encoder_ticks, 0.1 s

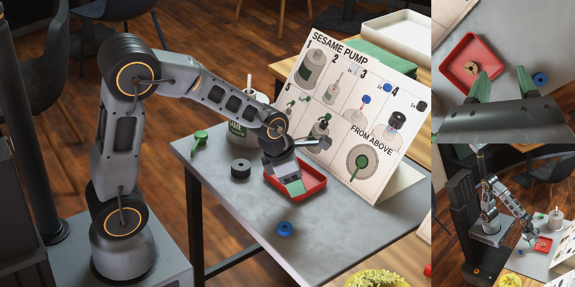R joints 10 4 126 -13 28 -153, 461 -88 72, 35 -17 -92, -44 -90 0, 52. Torso joints 343. Base. Camera -174 -798 885, 41 69 -60, 86 -52 -1
2158,2099,3483,1898,2366,304,52,343,0,0,2048

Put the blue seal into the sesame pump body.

2217,2058,3530,1885,2364,321,52,343,0,0,2048
